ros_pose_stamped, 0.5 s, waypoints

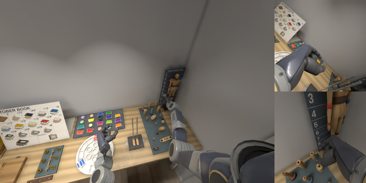R 678 -354 917, 51 42 -74, 64 -77 0, 19, tips 15 23 124, 15 71 126, 7 43 74, -10 40 66, -21 39 60. L 428 49 1078, 72 -61 -34, -65 -76 0, 17, tips 15 -24 124, 15 -69 126, 6 -43 75, -10 -40 66, -22 -39 60. Base. Camera 113 -19 1634, 71 -16 -69, -21 -98 0
right_pose: {position: {x: 0.6777, y: -0.3543, z: 0.9174}, orientation: {x: -0.879, y: -0.317, z: -0.336, w: 0.120}}
right_gripper: {position: 0.0192}
right_thumb: {thumb_x: 0.0149, thumb_y: 0.0230, thumb_z: 0.1245}
right_index: {index_x: 0.0152, index_y: 0.0712, index_z: 0.1258}
right_middle: {middle_x: 0.0066, middle_y: 0.0432, middle_z: 0.0740}
right_ring: {ring_x: -0.0098, ring_y: 0.0398, ring_z: 0.0661}
right_little: {little_x: -0.0215, little_y: 0.0388, little_z: 0.0597}
left_pose: {position: {x: 0.4281, y: 0.0494, z: 1.0777}, orientation: {x: 0.768, y: -0.282, z: 0.540, w: 0.197}}
left_gripper: {position: 0.0168}
left_thumb: {thumb_x: 0.0151, thumb_y: -0.0244, thumb_z: 0.1243}
left_index: {index_x: 0.0154, index_y: -0.0690, index_z: 0.1257}
left_middle: {middle_x: 0.0064, middle_y: -0.0434, middle_z: 0.0747}
left_ring: {ring_x: -0.0097, ring_y: -0.0405, ring_z: 0.0664}
left_little: {little_x: -0.0216, little_y: -0.0390, little_z: 0.0598}
base: {forward: 0.0000, left: 0.0000, turn_left: 0.000}

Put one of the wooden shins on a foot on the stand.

right_pose: {position: {x: 0.7044, y: -0.3324, z: 0.8769}, orientation: {x: -0.876, y: -0.321, z: -0.338, w: 0.121}}
right_gripper: {position: 0.0187}
right_thumb: {thumb_x: 0.0153, thumb_y: 0.0232, thumb_z: 0.1240}
right_index: {index_x: 0.0151, index_y: 0.0709, index_z: 0.1258}
right_middle: {middle_x: 0.0066, middle_y: 0.0432, middle_z: 0.0742}
right_ring: {ring_x: -0.0099, ring_y: 0.0398, ring_z: 0.0660}
right_little: {little_x: -0.0213, little_y: 0.0388, little_z: 0.0598}
left_pose: {position: {x: 0.4285, y: 0.0493, z: 1.0776}, orientation: {x: 0.768, y: -0.282, z: 0.540, w: 0.197}}
left_gripper: {position: 0.0170}
left_thumb: {thumb_x: 0.0152, thumb_y: -0.0244, thumb_z: 0.1243}
left_index: {index_x: 0.0153, index_y: -0.0693, index_z: 0.1257}
left_middle: {middle_x: 0.0064, middle_y: -0.0434, middle_z: 0.0748}
left_ring: {ring_x: -0.0098, ring_y: -0.0405, ring_z: 0.0664}
left_little: {little_x: -0.0215, little_y: -0.0390, little_z: 0.0599}
base: {forward: -0.0002, left: 0.0000, turn_left: 0.000}
